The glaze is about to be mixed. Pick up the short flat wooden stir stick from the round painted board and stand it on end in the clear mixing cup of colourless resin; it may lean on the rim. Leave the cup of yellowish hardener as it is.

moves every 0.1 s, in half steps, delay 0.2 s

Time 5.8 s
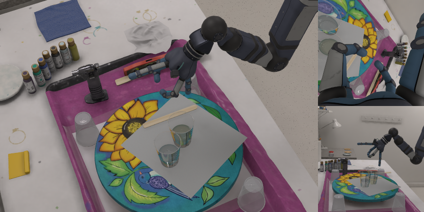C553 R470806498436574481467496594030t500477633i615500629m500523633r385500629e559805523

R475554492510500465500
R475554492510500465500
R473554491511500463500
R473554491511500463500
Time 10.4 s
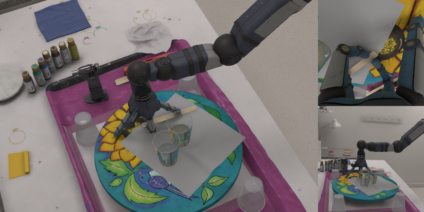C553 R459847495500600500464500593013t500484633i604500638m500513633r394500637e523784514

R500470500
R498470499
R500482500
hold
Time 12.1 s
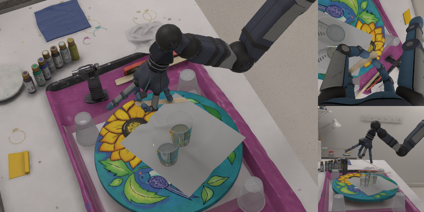C553 R458803483459590484454495589013t500484633i604500638m500513633r398500639e531790511

R504446454486494524500
R504464458485494520500
R505478467489496515500
R503490482494498508500
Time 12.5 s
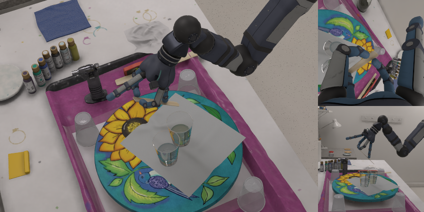C553 R458786473441576472451494587013t500484633i604500638m500513633r398500639e533791508

R500498494
hold
hold
R502494479492498508500
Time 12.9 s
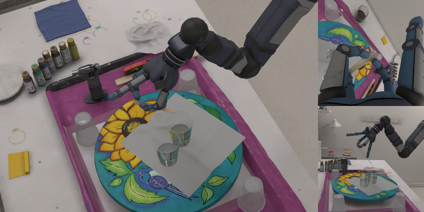C553 R459783468437570468450495586013t500484633i604500638m500513633r398500639e535792507

R505488457484496517500
R508486443480494522500
R508492443480494522500
R508516456484494517500
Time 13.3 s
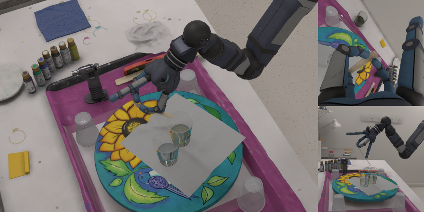C553 R459782463433564463449497586013t500484633i604500638m500513633r398500639e538793507

R509544473489496511500
R509562489
R507568499
R506566502
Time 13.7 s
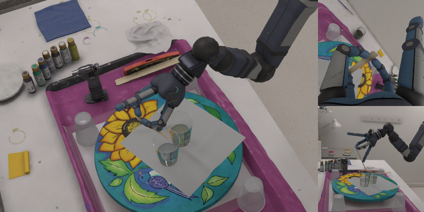C553 R461785453427551453446500584013t500484633i604500638m500513633r398500639e547799508

R505564504501500498500
R506560502502500496500
R504550502
R502538501501500498500
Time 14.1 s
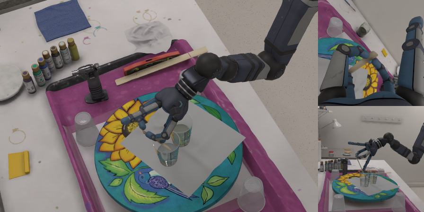C553 R462799453428551453446500584013t500484633i604500638m500513633r398500639e555803514

R501530503
R501520503503500499500
R502512501
hold
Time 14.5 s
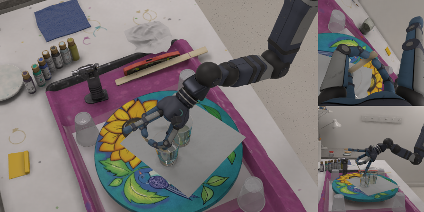C553 R462808454428552454446500584013t500484633i604500638m500513633r398500639e558804516

R500502500
hold
hold
hold
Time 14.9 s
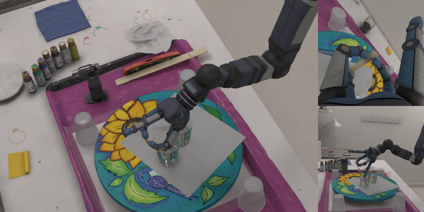C553 R463810454428553454446500584013t500484633i604500638m500513633r398500639e559804516

hold
hold
hold
hold
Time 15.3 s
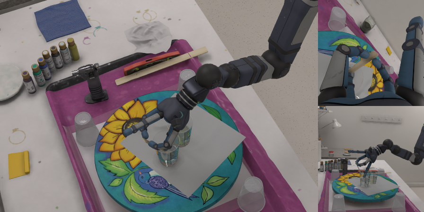C553 R462810454429553454446500584013t500484633i604500638m500513633r398500639e559804516

Rt500503498m499495497
Rt500501499m500498499r499500500
Rt500499500m500501500
hold
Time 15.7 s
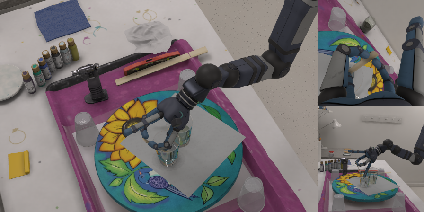C553 R462810454429553454446500584013t500484633i604500638m500513633r398500639e559804516

Rt500498500m500502500r501500501
R500500500m500502500r500500501
Rt500496500m500504500
Rt500494500i504500497m500508500r497500497
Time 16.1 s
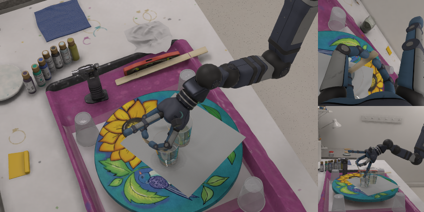C553 R462810454429553454446500584015t500483633i604500638m500514633r397500639e559804516

Ri506500495m500508500r497500498
Rt500497500i508500493r489500491
Ri508500494r492500494
Ri508500494r495500496
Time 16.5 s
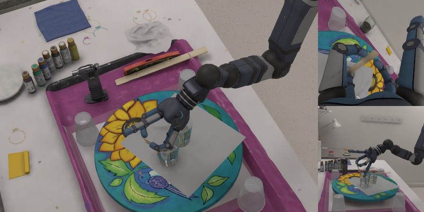C553 R463810454428553454446500584027t500478633i606500637m500520633r398500639e559804516

R500498500i507500494r496500497
R496484498r495500496
R494466498r495500495
R496446505501500498500
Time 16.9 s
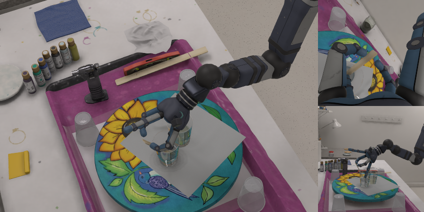C553 R463810454428553454446500584031t500477633i613500631m500523633r391500634e559804516

R501430518502502496500r497500497
R503420540502508496500
R509422558502510494500r496500496
R510434571506512492500r496500496
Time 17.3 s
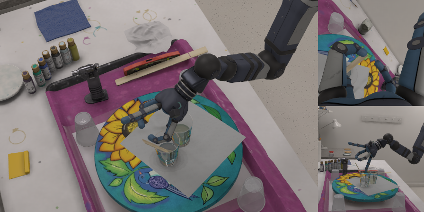C553 R462799456429554455446500584031t500477633i613500630m500523633r389500633e554802514

R507448577506514492500
R501466576506514492500
R503480562503512493500
R501490535502508494500
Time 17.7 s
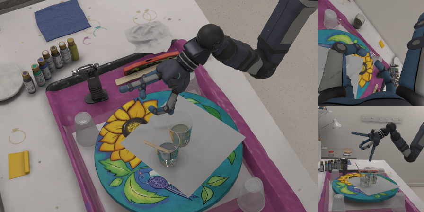C553 R464784470428558463454500589031t500477633i613500630m500523633r389500632e547800513

R499498513
hold
hold
hold
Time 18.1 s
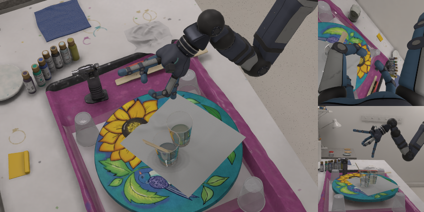C553 R464781479428562468459500591031t500477633i614500630m500523633r389500632e544798514

hold
hold
hold
hold
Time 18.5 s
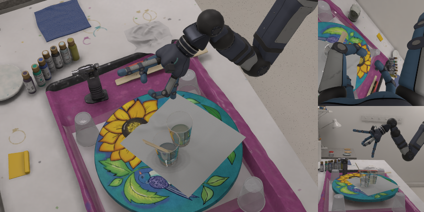C553 R464781479428562468459500591031t500477633i614500630m500523633r389500632e543798514

hold
hold
hold
hold
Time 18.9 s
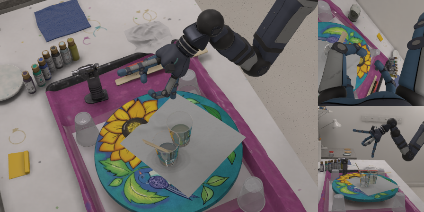C553 R464781479428562468459500591031t500477633i614500630m500523633r389500632e543798514

hold
hold
hold
hold
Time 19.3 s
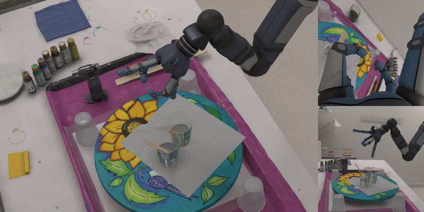C553 R464781479428562468459500591031t500477633i614500630m500523633r389500632e543798514

hold
hold
hold
hold
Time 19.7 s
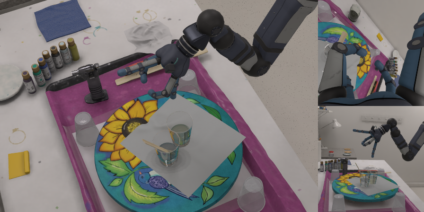C553 R464781479428562468459500591031t500477633i614500630m500523633r389500632e543798514

done
